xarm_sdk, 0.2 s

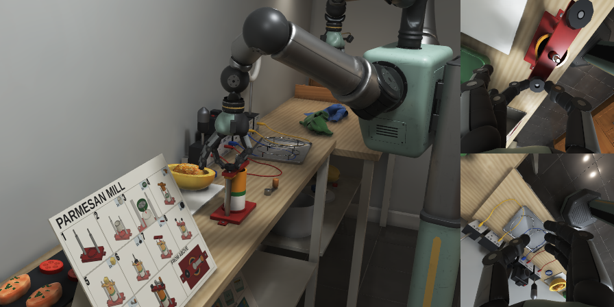R 456 -499 321, 0 0 -100, -90 44 0, 24, tips 0 -22 144, 23 20 146, 0 20 146, -23 19 146. L 422 300 168, 0 1 -100, -85 -53 -1, 21, tips 0 20 144, 23 -78 145, 0 -18 146, -23 -77 145. Base. Camera -343 1678 697, 46 -83 -30, -87 -50 5
right.set_servo_cartesian([456.2, -498.8, 320.6, -179.9, 0.3, -116.1])
right.set_gripper_position(160)
right.move_thumb(0.0, -21.5, 144.5)
right.move_index(23.0, 19.5, 146.1)
right.move_middle(0.0, 19.9, 146.4)
right.move_ring(-23.0, 19.3, 146.5)
left.set_servo_cartesian([422.1, 300.1, 168.5, -179.5, 0.4, -57.9])
left.set_gripper_position(139)
left.move_thumb(0.0, 20.0, 143.8)
left.move_index(23.0, -78.0, 144.9)
left.move_middle(0.0, -18.4, 146.5)
left.move_ring(-23.0, -77.1, 144.9)
base.move(0.0, 0.0, 0.0)

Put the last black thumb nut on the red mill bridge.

right.set_servo_cartesian([456.0, -498.7, 320.7, -179.9, 0.4, -116.1])
right.set_gripper_position(161)
right.move_thumb(0.0, -21.4, 144.4)
right.move_index(23.0, 18.8, 146.1)
right.move_middle(0.0, 19.8, 146.9)
right.move_ring(-23.0, 18.8, 146.5)
left.set_servo_cartesian([421.6, 300.1, 168.8, -179.6, 0.5, -57.7])
left.set_gripper_position(39)
left.move_thumb(0.0, 8.0, 139.3)
left.move_index(23.0, -78.7, 145.2)
left.move_middle(0.0, 2.6, 138.0)
left.move_ring(-23.0, -77.2, 144.8)
base.move(0.2, 0.0, 0.0)
